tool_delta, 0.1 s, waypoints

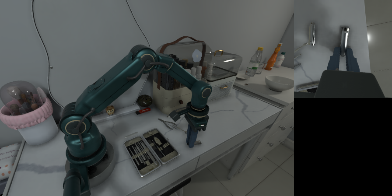R 168 415 351, 3 100 1, 18 0 -98, 11. Camera 1180, 0 52 85, 100 0 0

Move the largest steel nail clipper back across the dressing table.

R508483487506502510495
